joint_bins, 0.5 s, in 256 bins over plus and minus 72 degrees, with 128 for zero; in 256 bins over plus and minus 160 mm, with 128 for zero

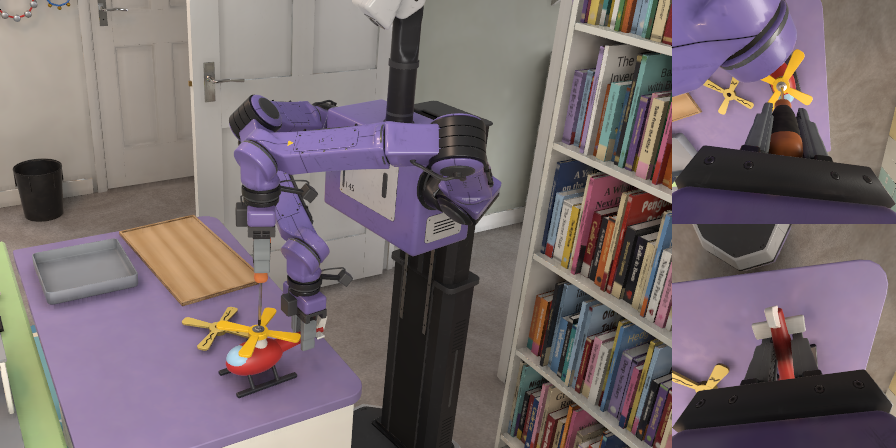R joints 111 -15 57 83 -42 -67 105, 387 137 52, -1 0 -100, 6 100 0, 23. L joints 138 31 52 99 -24 -93 47, 487 139 266, 0 0 -100, 52 86 0, 30. Torso joints 751. Base. Camera 1111 1177 939, -55 -71 -44, -81 59 4

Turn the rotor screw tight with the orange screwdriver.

128 128 128 128 128 128 128 0 146 107 102 128 150 147 218 55 128 128 128 128
